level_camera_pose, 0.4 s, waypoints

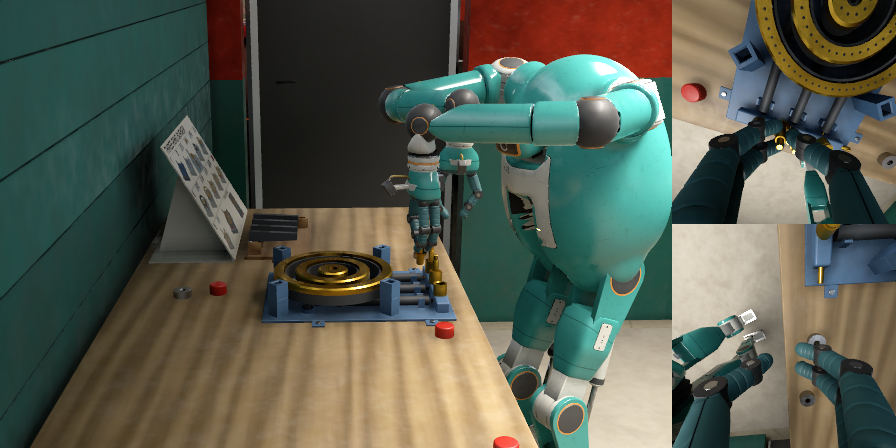R 261 513 1860, -4 100 1, -100 -4 -2, 24, tips 0 -21 146, 12 20 146, -12 19 147. L 164 508 1611, 0 100 0, -31 0 95, 1, tips 0 10 145, 12 -9 146, -12 -7 146. Base. Camera 628, 0 28 96, 100 0 0
R565628715496600501400496498024t500500500i500500500m500500500 L541627653500600500469500595001t500500500i500500500m500500500 B500500500

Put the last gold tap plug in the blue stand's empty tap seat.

L549631644501600499465501594000t500496498i500505498m500501500
